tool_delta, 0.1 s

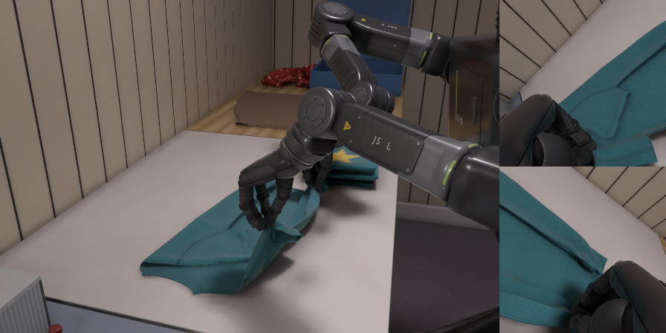R 142 432 951, 0 100 0, -87 0 49, 0, tips 16 41 125, 21 54 126, 4 49 126, -12 47 122, -28 49 110. L 28 372 684, 0 100 0, 87 0 -50, 0, tips 13 -44 123, 22 -51 126, 3 -49 126, -12 -47 121, -28 -49 109. Base. Camera 479, 0 38 93, 100 1 0

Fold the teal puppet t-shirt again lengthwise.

R500505497500500500500t506546471i497473486m502486492r500501500l500500500 L500479495501499500500t509459473i495527485m502515492r500500500l500499500
